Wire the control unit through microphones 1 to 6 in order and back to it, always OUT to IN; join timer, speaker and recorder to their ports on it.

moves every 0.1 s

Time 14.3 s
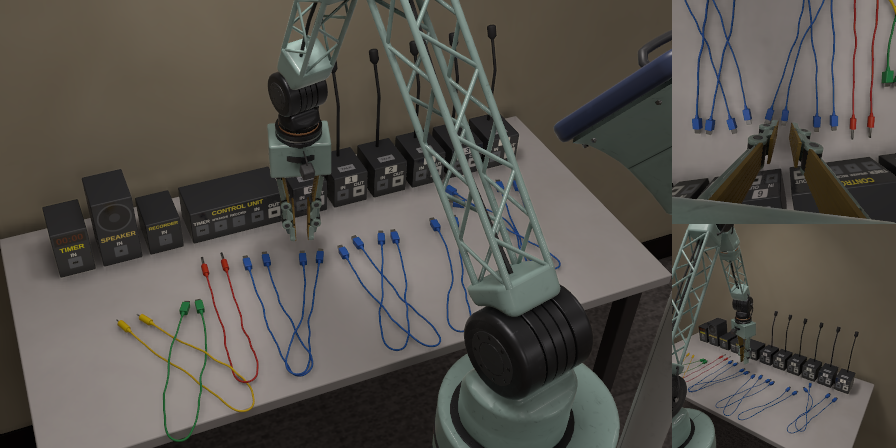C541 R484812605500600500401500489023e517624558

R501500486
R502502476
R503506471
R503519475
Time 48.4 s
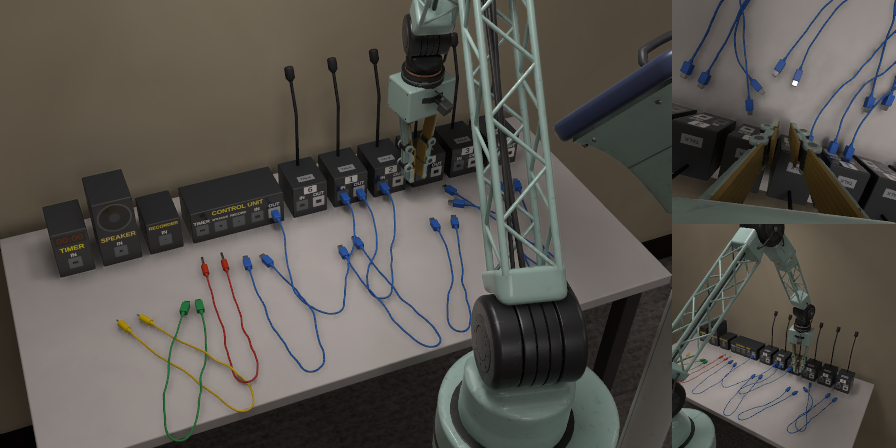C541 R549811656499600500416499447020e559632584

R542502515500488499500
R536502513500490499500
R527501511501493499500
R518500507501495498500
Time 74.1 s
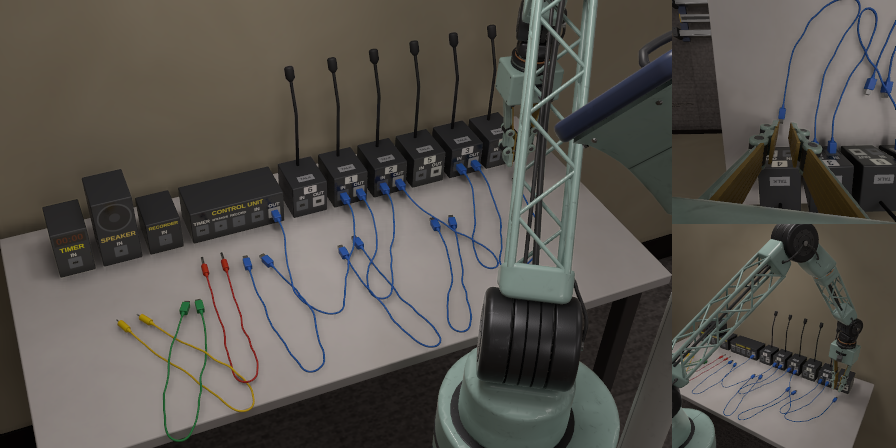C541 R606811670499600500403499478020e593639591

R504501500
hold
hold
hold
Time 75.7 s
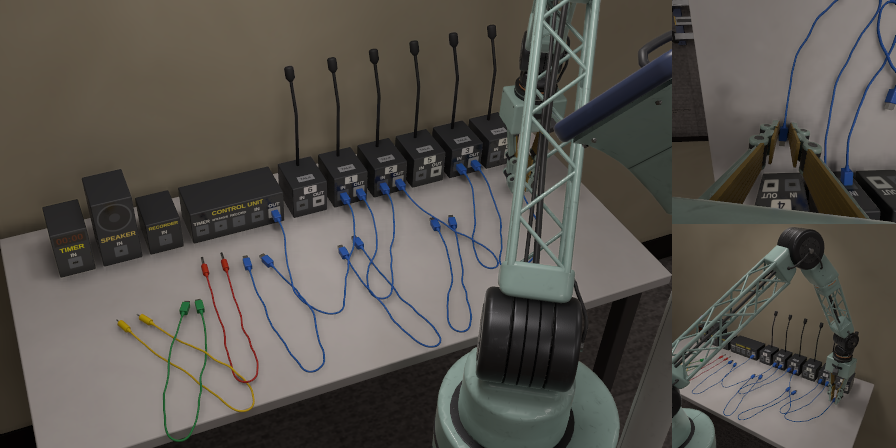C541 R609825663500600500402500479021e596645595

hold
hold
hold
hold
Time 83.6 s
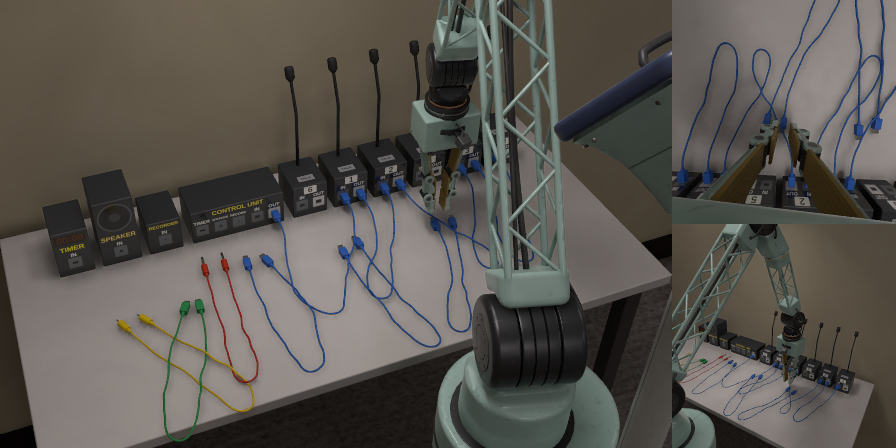C541 R558812627500600500404500471020e563622572

R509520473
R505533485
R501534496
R500524502
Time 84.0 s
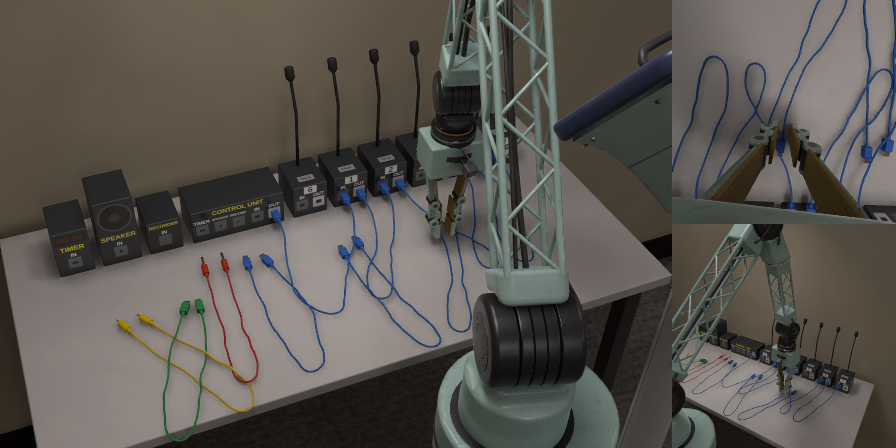C541 R560823619500600500404500472020e564627579

R498511508
R496504512
R495500514
R496500513
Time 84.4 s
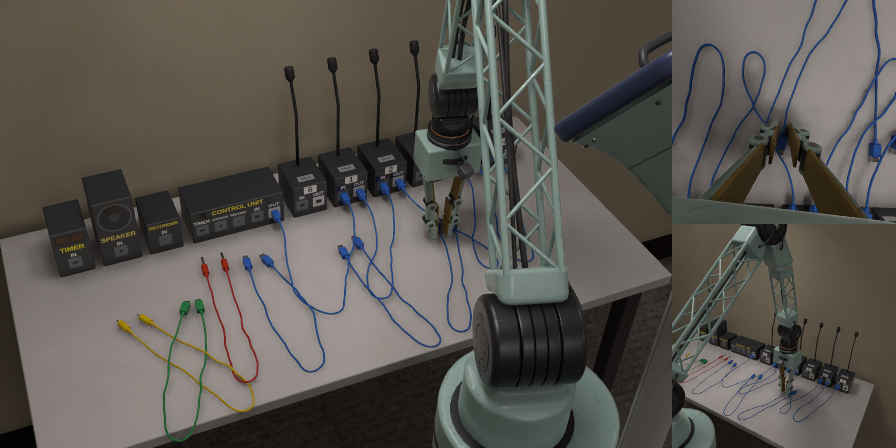C541 R559826623500600500404500472020e563630582

R498500509
hold
hold
hold
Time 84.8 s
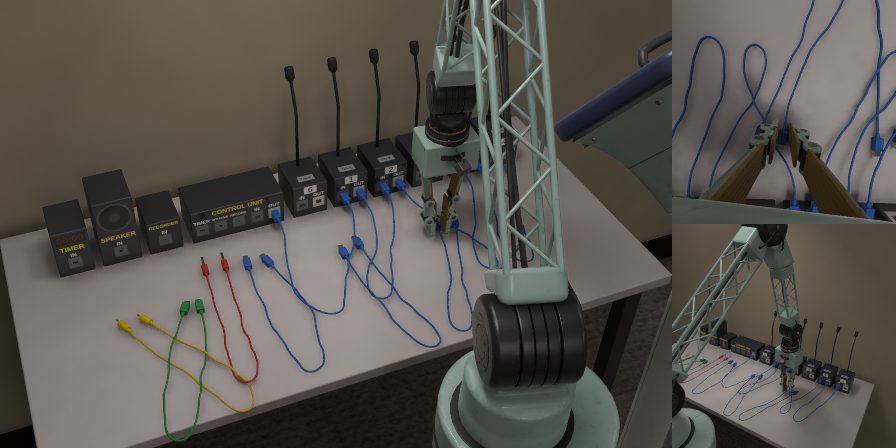C541 R558826625500600500404500472020e562631583

R500500500500500500479
hold
hold
hold
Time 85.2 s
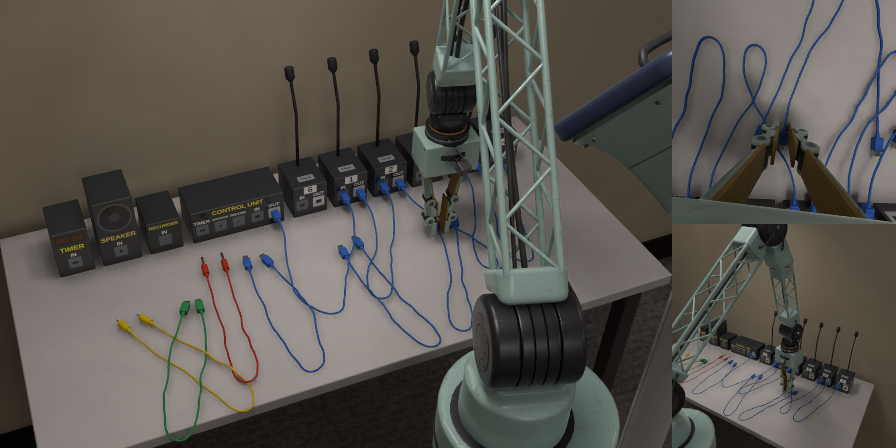C541 R558826625500600500404500472015e562631583

hold
hold
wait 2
R501495495
R503487491
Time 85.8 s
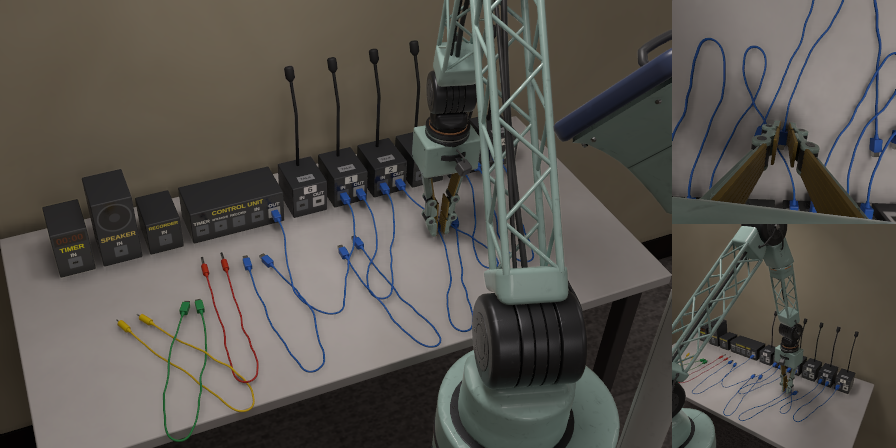C541 R559824624500600500404500472014e562630582

R506473495
R511465506500499500500
R522472522499498500500
R534487535499498500500
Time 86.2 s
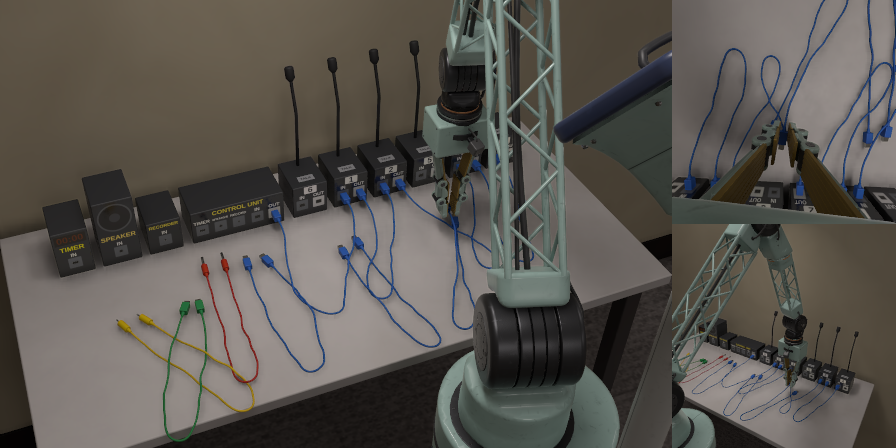C541 R565813629500600501405500470014e567623574

R541499543499498500500
R543501544500498500500
R543501543501498499500
R542500543502498498500
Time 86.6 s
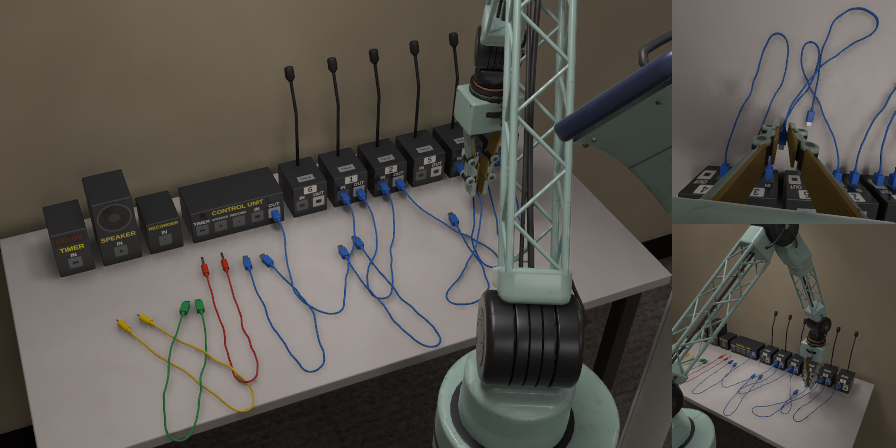C541 R582813646498600498406498467014e579629581

R542500543502498498500
R542501543502498498500
R542502543502498499500
R541502542502498499500
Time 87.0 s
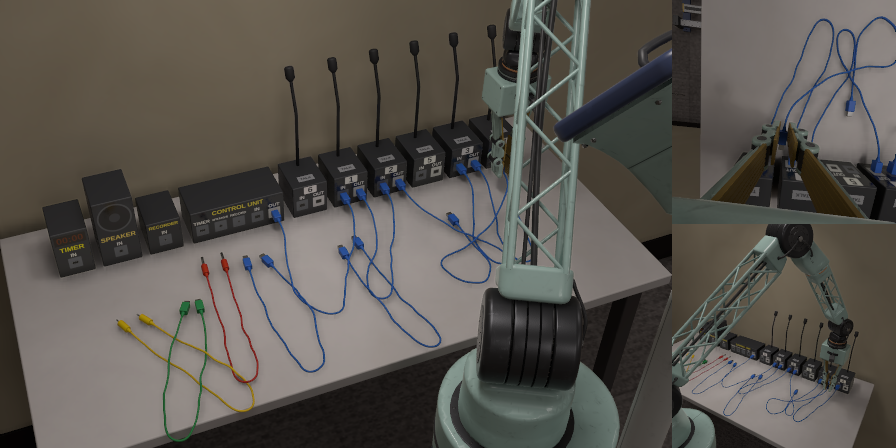C541 R599813663498600498407498464014e589637589

R538505540502498498500
R532510537502498498500
R518515527
R507517515
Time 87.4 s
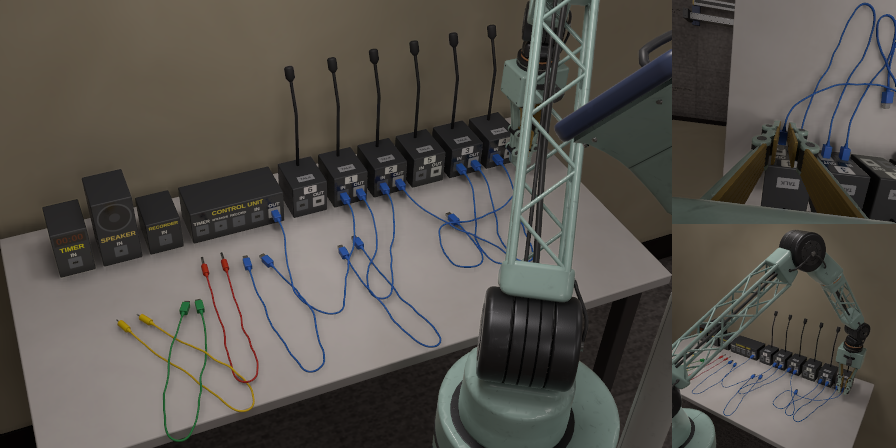C541 R610817676499600498407498462014e596647597

R500512506
hold
hold
hold
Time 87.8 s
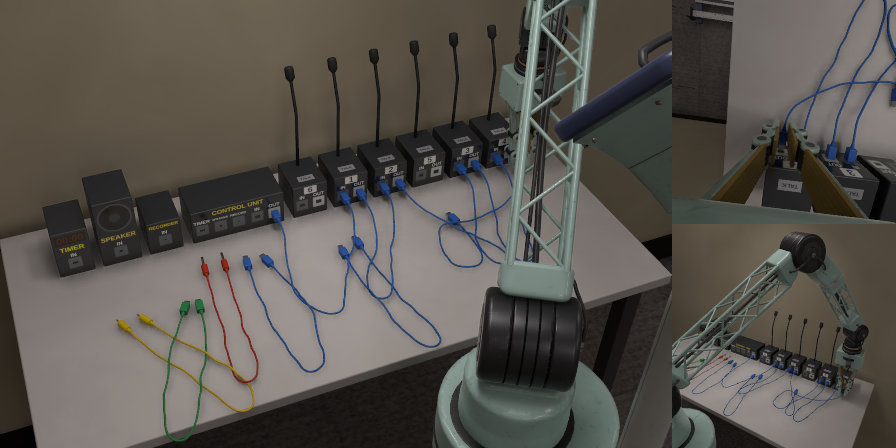C541 R610819677500600500407500462014e595648598

hold
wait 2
R500500501
R499500503
R498500505
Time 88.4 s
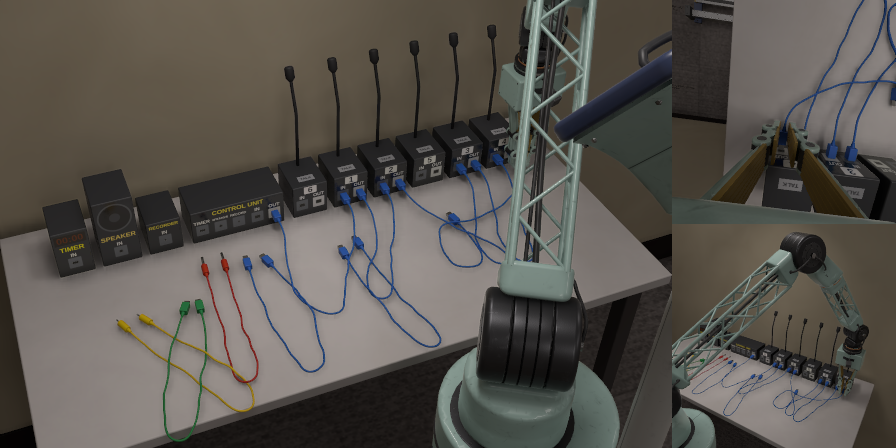C541 R610819678500600500407500462014e596648598

R498500505
R498500505
R498500505
R499500505
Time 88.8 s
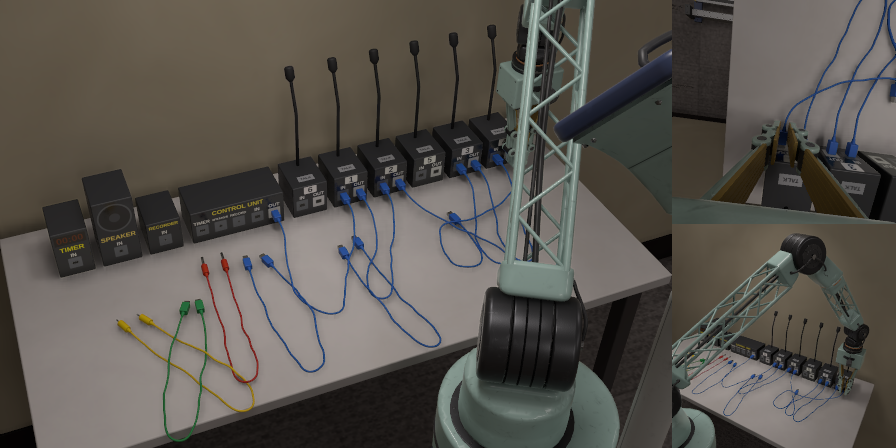C541 R609819680500600499407500462014e595649599

R499500505
R498500505
R498500506502500500500
R498501506
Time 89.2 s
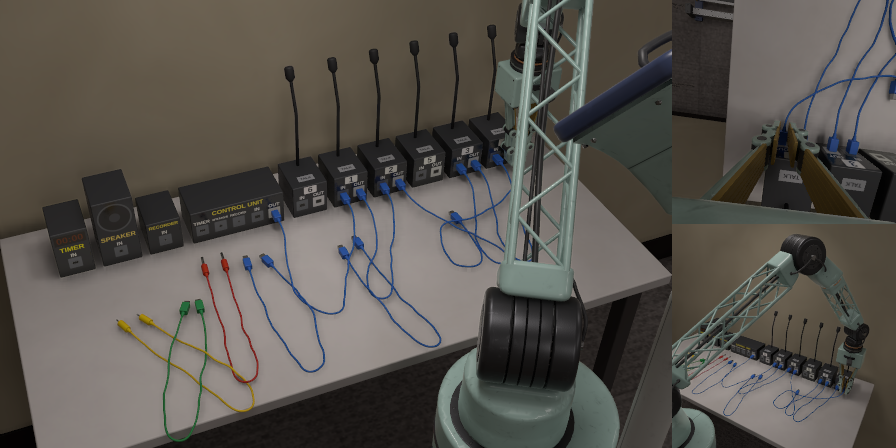C541 R608819681500600500408500462014e594650600

R498500506502500501500
R498500507
hold
hold
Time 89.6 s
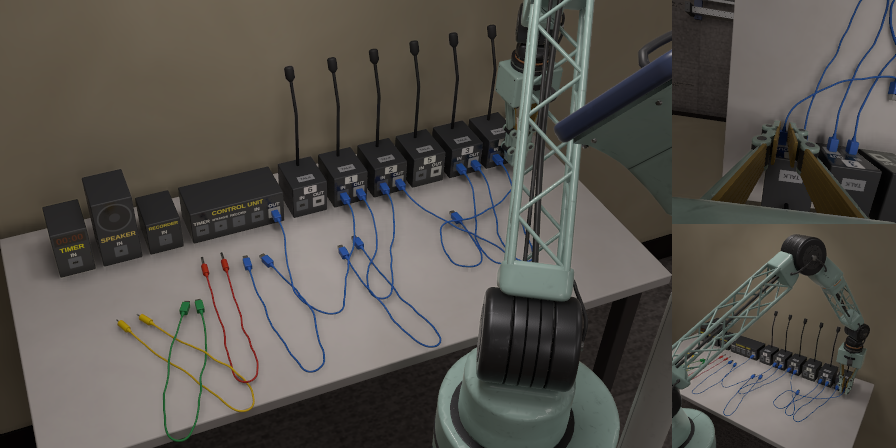C541 R608819681500600500408500461014e595650600

R500500503501501500500
R501500500500500500500
hold
R500500499
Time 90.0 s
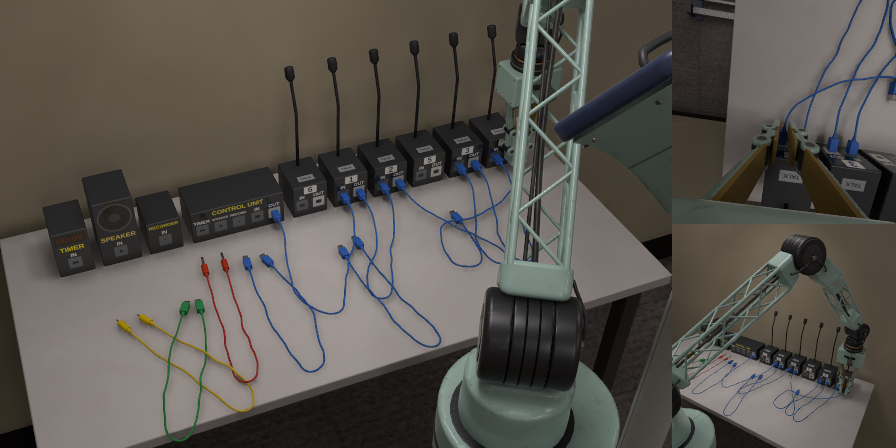C541 R608819681500600499408500461014e595650600

hold
hold
hold
R500500499500500500516
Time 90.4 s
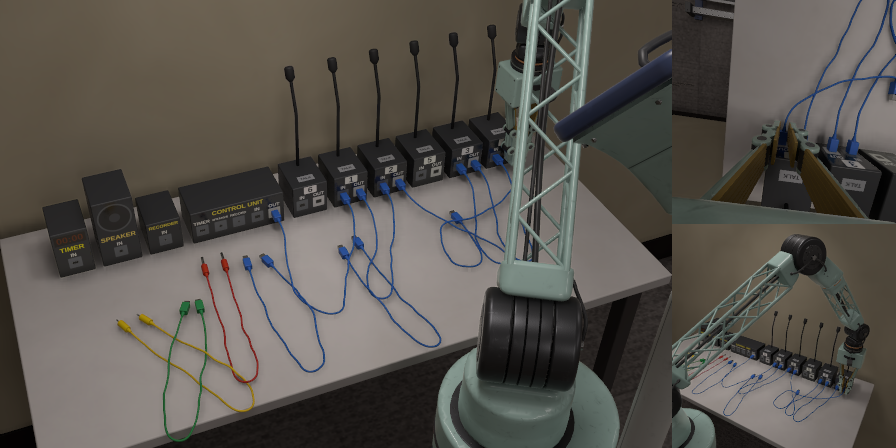C541 R608819681500600500408500461014e595650600

hold
hold
hold
hold
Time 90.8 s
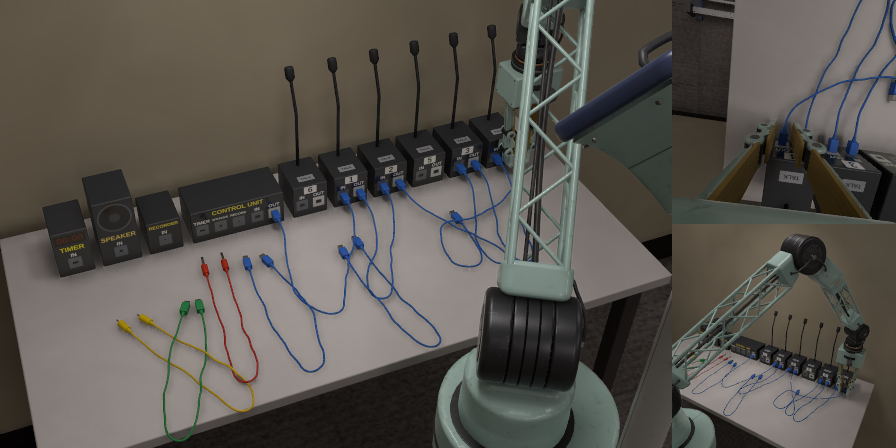C541 R609819681500600500408500461031e595650600

hold
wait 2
R500493498
R499485495500500500490
R490478485
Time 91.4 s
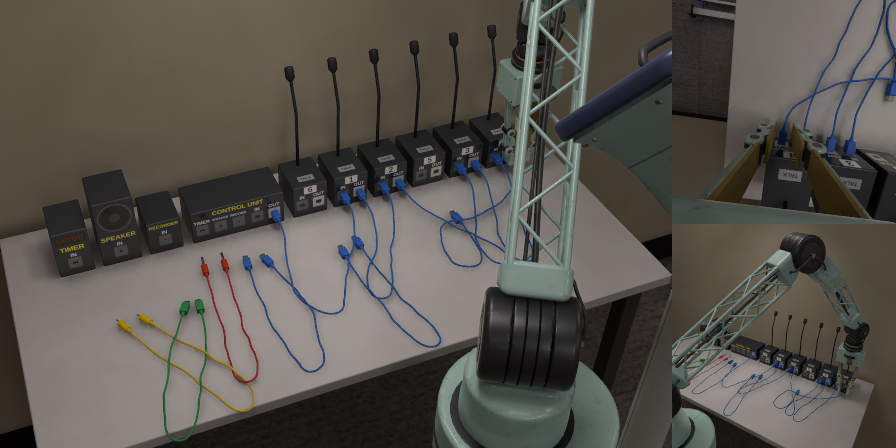C541 R608816680500600500408500461031e594648598

R480479475
R469486466
R462495463499499500500
R459501461
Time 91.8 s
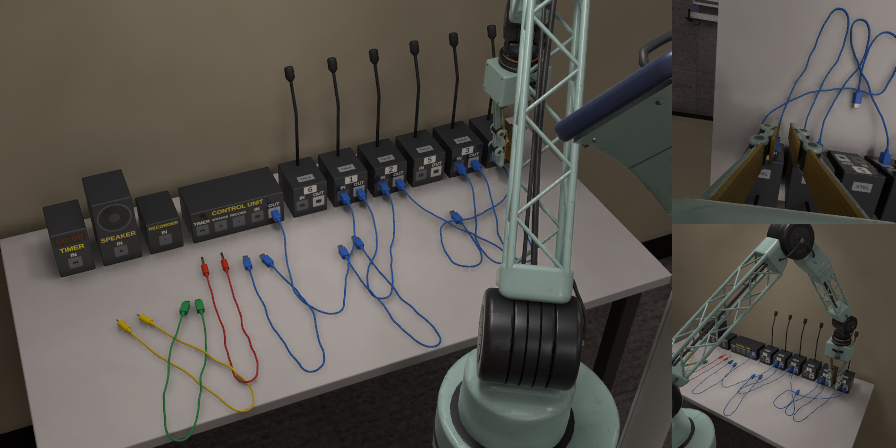C541 R597810667500600501408501461020e587637589

R459502460
R459501459499499501500
R459501461
R461501463
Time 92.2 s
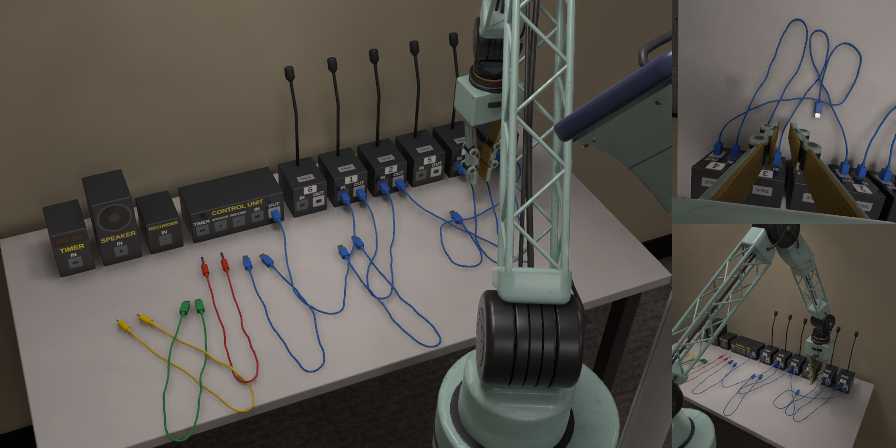C541 R580811651501600502408501460020e577630582

R465502467
R474501475
R482501483498499501500
R491500492
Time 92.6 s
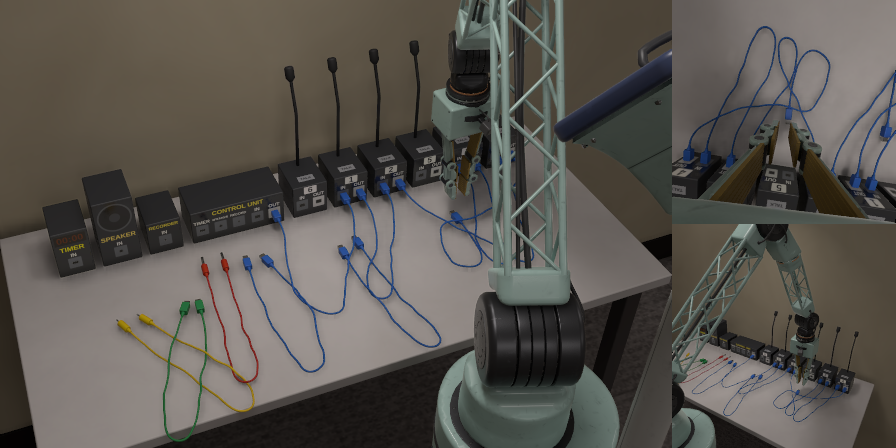C541 R569811640501600501409501460020e570626578

hold
hold
hold
hold
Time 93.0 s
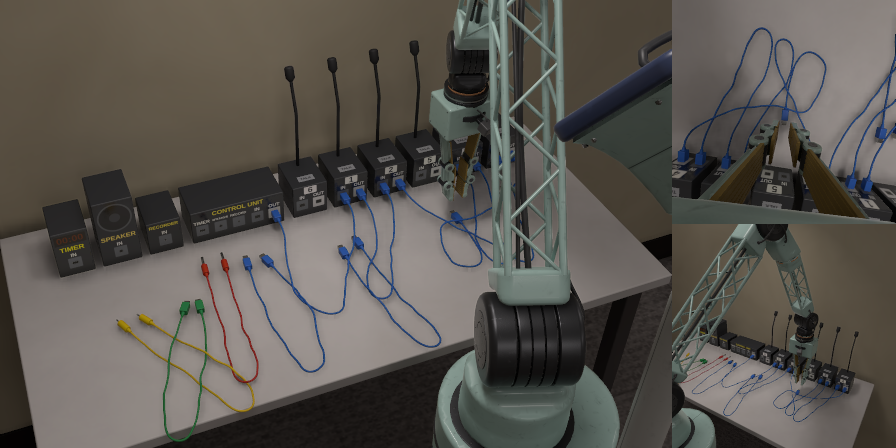C541 R568811639500600500409500459020e570626578

R500500500
hold
hold
R501508498500499500500
R502516496
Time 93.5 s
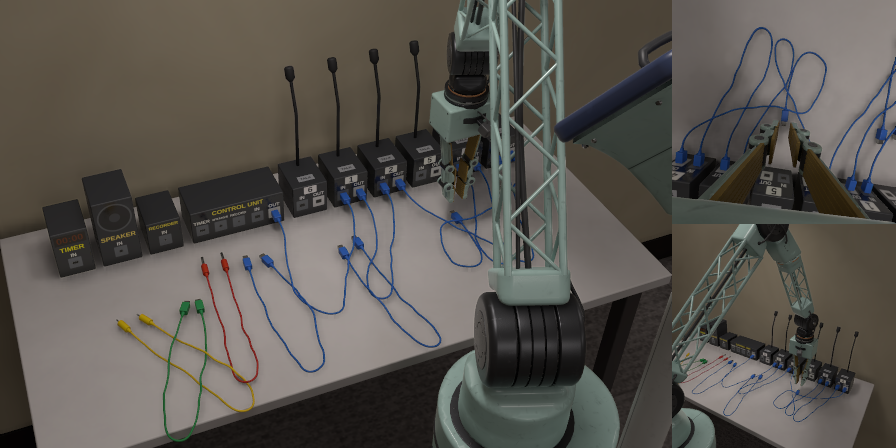C541 R568813639500600500409500458020e570626579

R502527495500498500500
R502530495500498500500
R502527495501498500500
R503517493
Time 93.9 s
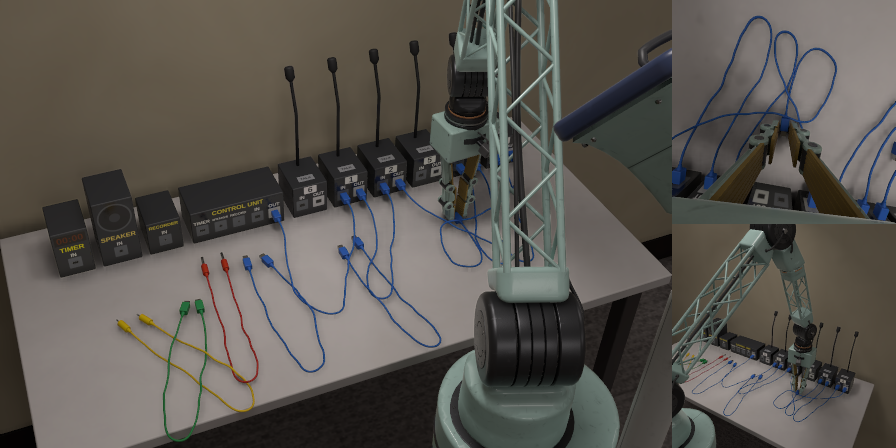C541 R569824637500600500410500456020e570633586

R505507490
R506502489
R504499493
R501500497
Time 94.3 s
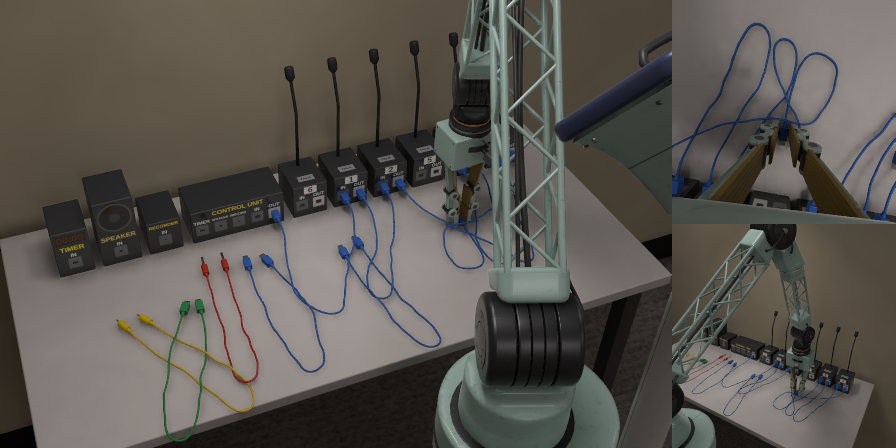C541 R571826633500600501410500456020e572633586

hold
hold
R500500500499500500480
hold
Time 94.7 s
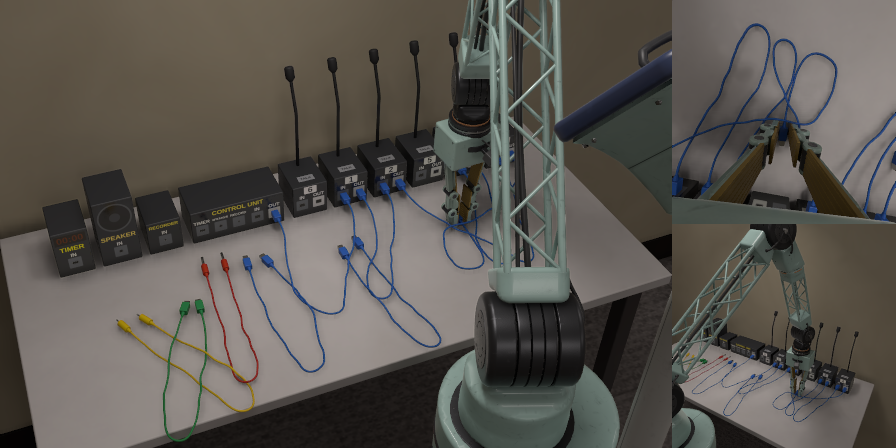C541 R571825633500600500410500456020e571633586

hold
hold
hold
hold
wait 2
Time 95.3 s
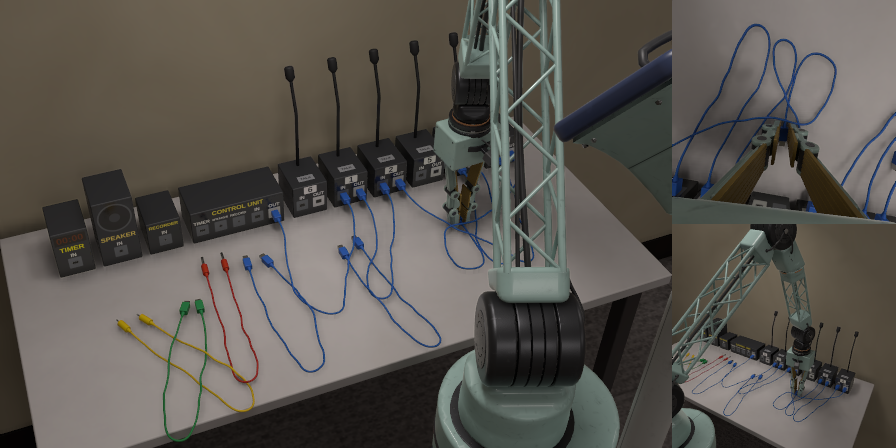C541 R571825633500600500410500456014e571633586

R500492500
R500482502
R495470507500502500500
R489467516
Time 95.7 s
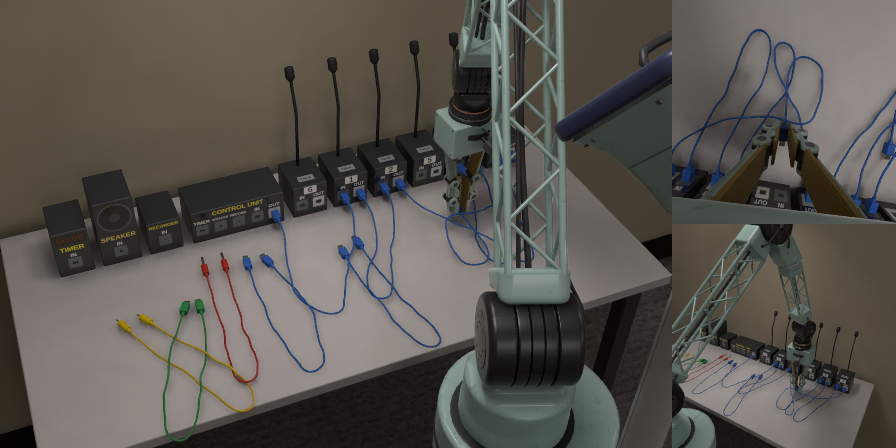C541 R569817635500600501409500458014e571629581

R479476530499503500500
R471492541500503500500
R469505544500503500500
R473510539501502500500
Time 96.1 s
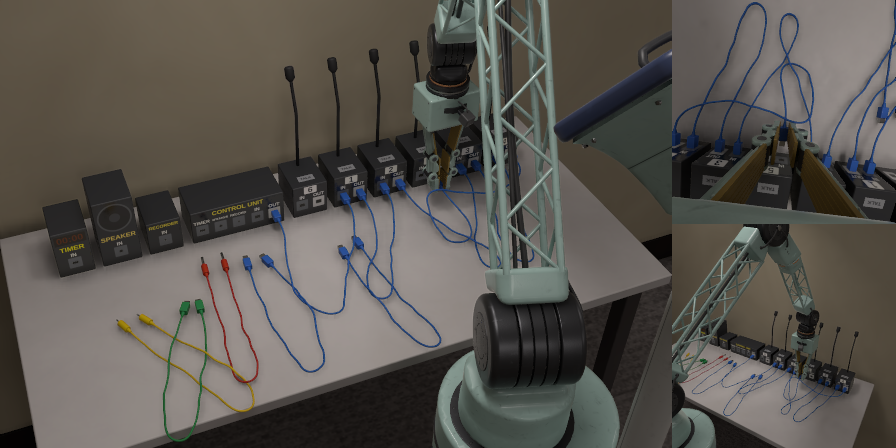C541 R559813651501600499408500461014e565631583

R482515528502502501500
R491518516
R497512507
R499505502
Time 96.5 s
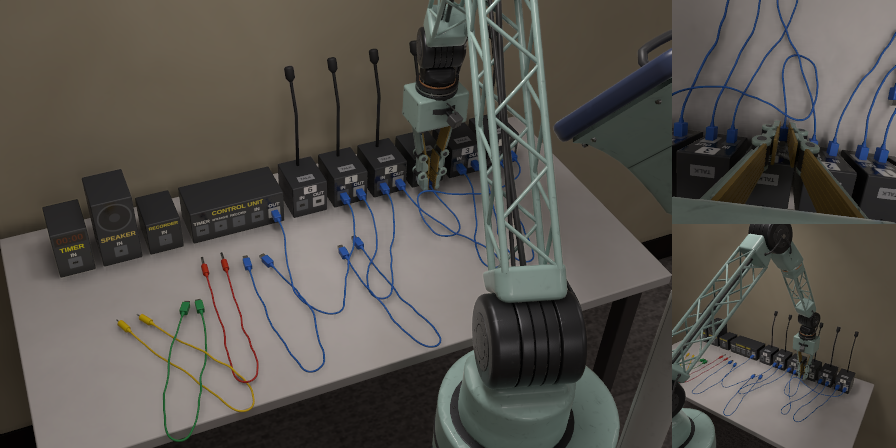C541 R555819657500600500407500463014e562637590

hold
hold
hold
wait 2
R499500501
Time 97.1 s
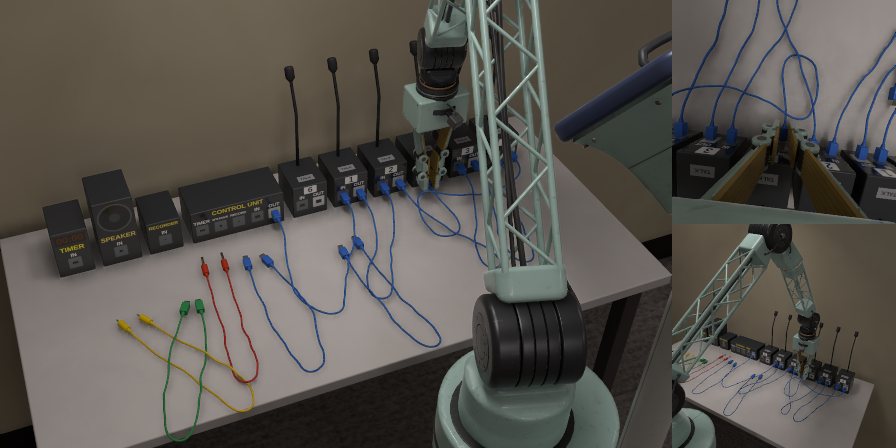C541 R555819657500600500407500462014e562637590

R499500503
R498500504
R498500505
R498500505
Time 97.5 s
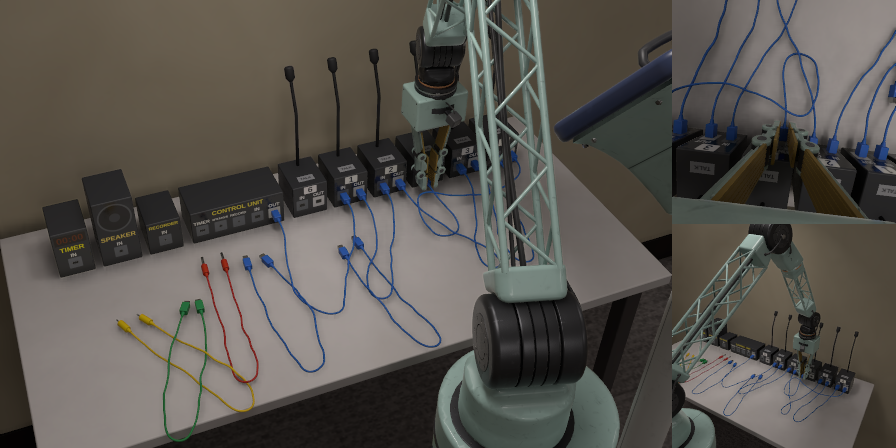C541 R554819658500600500407500463014e561638590

R498500505
R498500504
R498500504
R498500505
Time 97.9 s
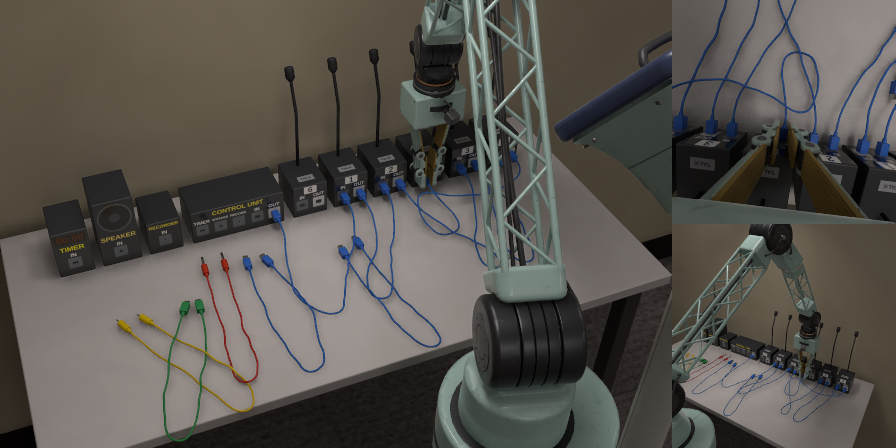C541 R554819660500600500407500463014e561639591

R498500506
R498500506502500501500
R498500506
R498500507
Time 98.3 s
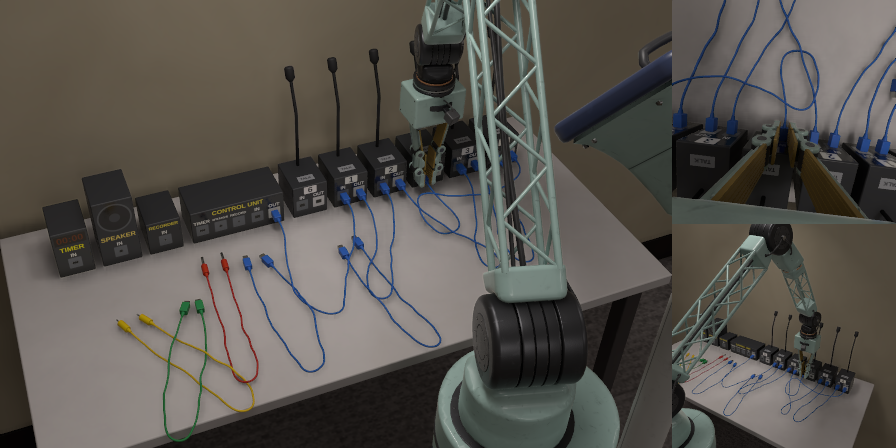C541 R553819661499600501407500462014e561639591

R497500507501500500500
hold
hold
R499500503501500500500
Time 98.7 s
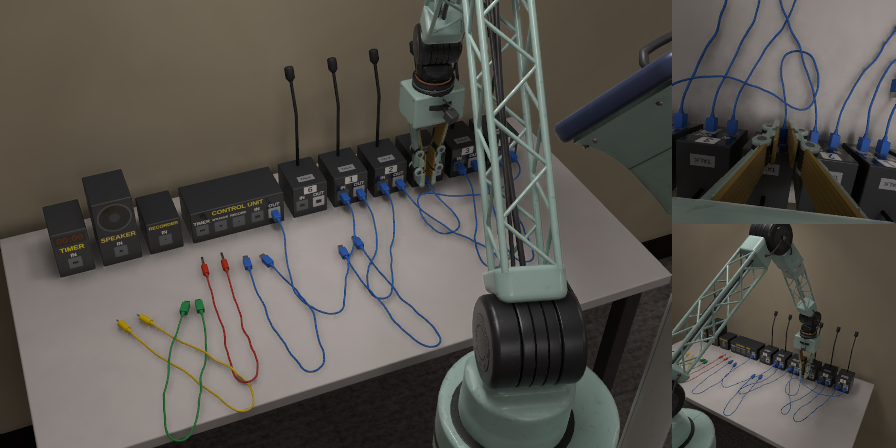C541 R553819661500600500407500462014e561639591

R500500500500500500500
R501500500
hold
hold
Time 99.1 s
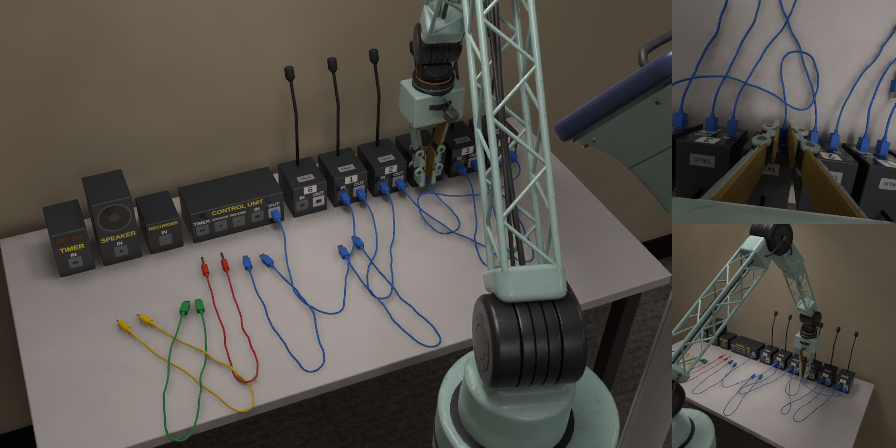C541 R553819661500600499408500462014e561639591

R500500499500500500516
hold
hold
hold
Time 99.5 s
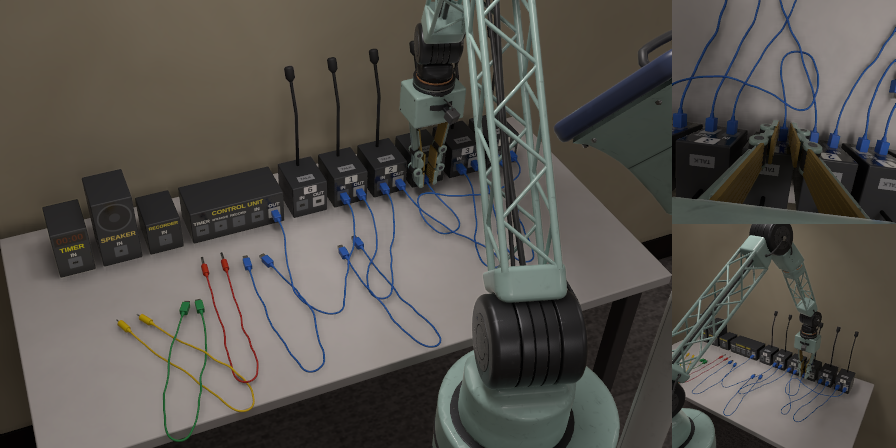C541 R553819660500600500408499462027e561639591

hold
hold
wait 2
R500492498
R499484494500500500490
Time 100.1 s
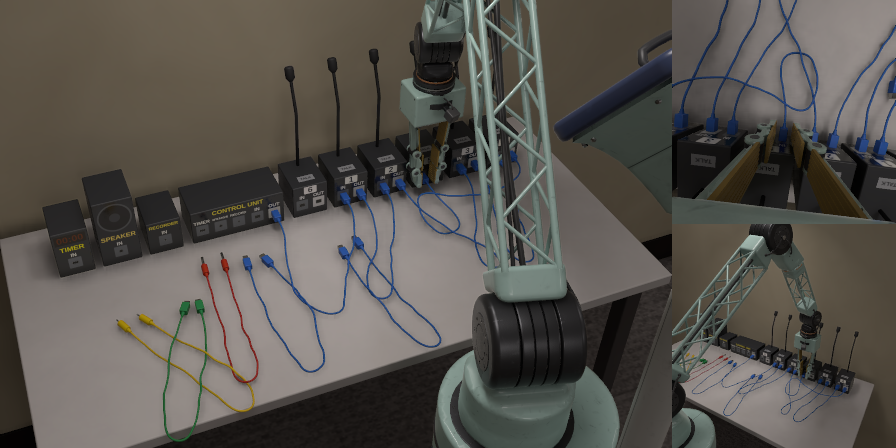C541 R553817660500600499408500462030e561638591

R490478484
R478480474
R467488464500499499500
R461496461500498499500
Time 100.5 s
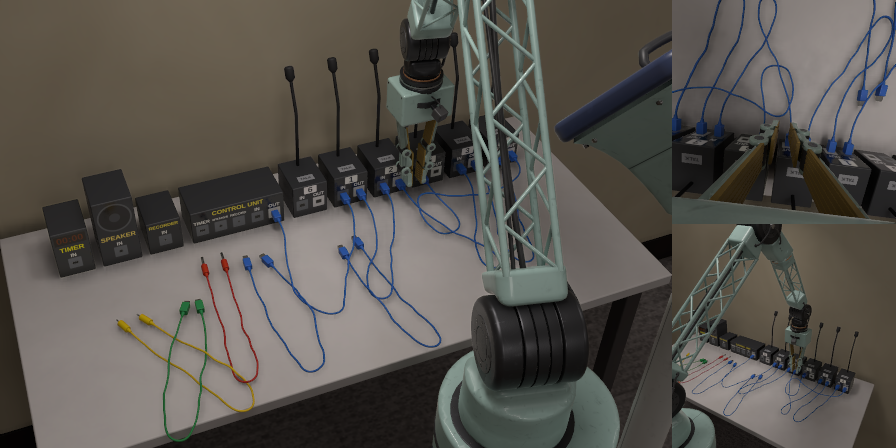C541 R544810648500600501408501461020e556630582

R458501459499498500500
R459501459
R459501459499499501500
R459502460498498501500
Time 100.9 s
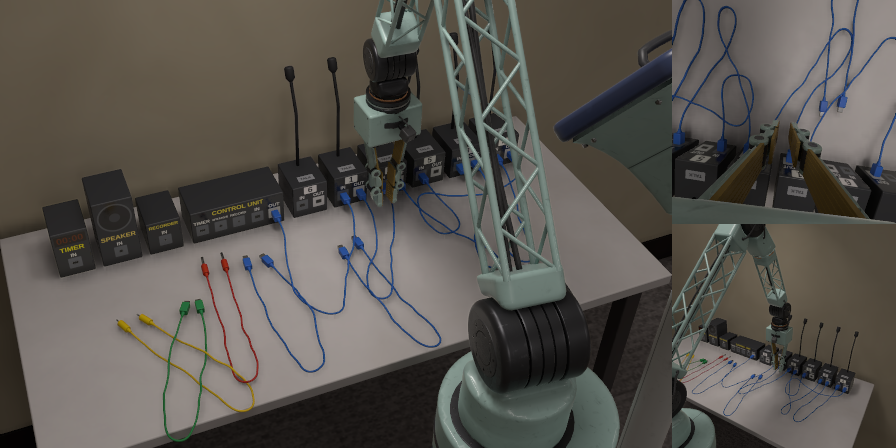C541 R526811632501600502409502460020e545625573

R461501462
R464502466498499501500
R473501473499499501500
R481501483
